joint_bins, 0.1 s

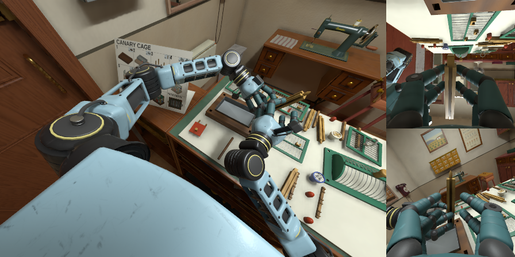R joints 24 9 -65 125 123 86 -8, 473 -13 241, 100 -9 0, -8 -90 -42, 33, tips 19 -24 131, 19 25 131, -19 25 131, -19 -25 131. L joints 68 38 -69 81 131 -61 -160, 527 15 181, -8 -91 -42, 100 -8 -1, 12, tips 19 14 130, 19 -14 130, -19 -14 131, -19 14 131. Torso joints 713. Base. Head 37 57. Camera 109 43 540, 43 33 -84, 61 -79 0

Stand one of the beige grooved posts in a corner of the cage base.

130 130 131 125 132 123 129 77 128 128 128 128 128 128 128 128 128 128 128 128 128 128 128 128 128 128 128 1 128 128 128 128 128 128 128 128 128 128 128 128 128 128 128 128 128 128
